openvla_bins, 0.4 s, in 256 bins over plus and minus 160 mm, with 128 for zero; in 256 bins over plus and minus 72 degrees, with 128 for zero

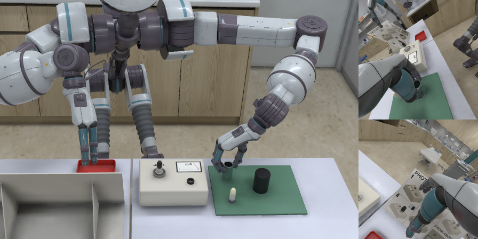R -267 71 1519, -5 81 58, 25 57 -78, 119, tips 21 -14 152, 30 130 154, 6 130 155. L 166 153 1763, -5 81 58, 96 -13 27, 26, tips 21 -34 153, 30 -80 154, 5 -80 154. Camera 1935, 5 -81 -58

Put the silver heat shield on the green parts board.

128 128 128 128 128 128 255 128 128 128 128 128 128 128 128 128 127 130 130 128 128 128 58 127 139 130 128 119 130 128 125 129
